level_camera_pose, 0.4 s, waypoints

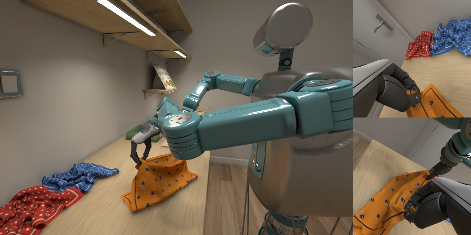R 14 306 740, 1 100 -4, -68 -3 -73, 0, tips 16 44 122, 22 58 125, 4 57 124. L -129 307 617, -1 100 -4, 81 3 59, 0, tips 16 -41 123, 21 -54 124, 4 -57 124. Base. Camera 1220, 0 22 98, 100 -1 0
R503577435501600496432497427000t500500500i500500500m500500500 L468577404499600496581503559000t500500500i500500500m500500500 B500500500

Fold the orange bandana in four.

R510569427504600492432497427000t501505498i499493498 L474568396503600492581502559000t501493497i500505498m500502499
